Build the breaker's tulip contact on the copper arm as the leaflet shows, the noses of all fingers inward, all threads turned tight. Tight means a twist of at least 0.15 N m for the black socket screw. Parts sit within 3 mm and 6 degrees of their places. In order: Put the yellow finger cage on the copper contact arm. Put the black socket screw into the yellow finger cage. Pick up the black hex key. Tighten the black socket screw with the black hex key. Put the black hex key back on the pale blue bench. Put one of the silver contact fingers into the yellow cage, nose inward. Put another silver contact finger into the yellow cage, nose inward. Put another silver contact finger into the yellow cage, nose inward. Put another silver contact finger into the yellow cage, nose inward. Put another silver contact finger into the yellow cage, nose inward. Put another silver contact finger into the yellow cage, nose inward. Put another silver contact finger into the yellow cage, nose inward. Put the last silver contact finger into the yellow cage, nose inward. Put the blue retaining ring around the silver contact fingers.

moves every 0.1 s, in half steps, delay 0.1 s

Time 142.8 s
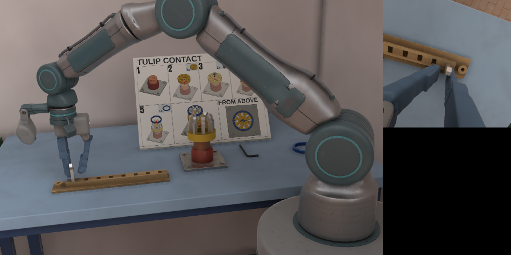C518 R419613513500600500401500485017e501510480

R502498498500500500483
hold
hold
hold
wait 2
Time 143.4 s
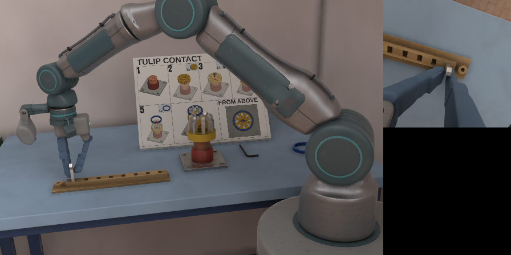C518 R419613513500600500401500485007e501510480

hold
hold
R502480498
R502458498
R502418498
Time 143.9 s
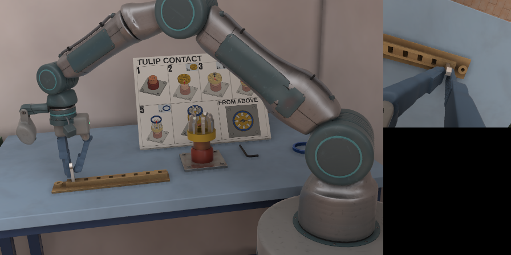C518 R419612513500600500401500485007e501510480

R508390503502500502500
R536392517510502514500
R564412533517502525500
R585424545520502533500
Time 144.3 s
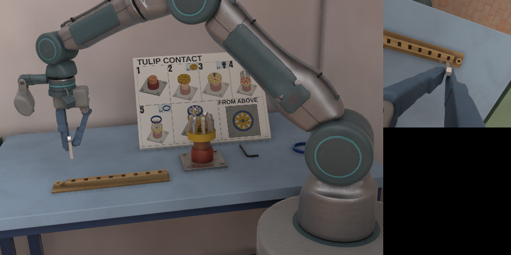C518 R422593515496600503401496486007e510501477

R593434550523502535500
R598446551522504528500
R602456552519504521500
R606470553514504512500
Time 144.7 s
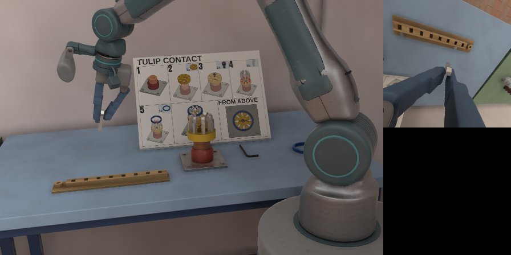C518 R442578526472594519404475485007e537483470

R611482554510504502500
R614494555504504494500
R617500555497504486500
R620502551487504479500
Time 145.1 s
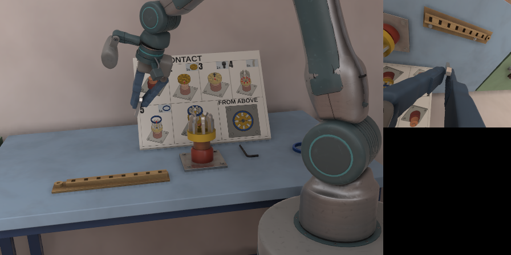C518 R465574538468591526405471485007e554477466

R622504550477504471500
R621506550467504467500
R614510547464502464500
R583524530475502473500
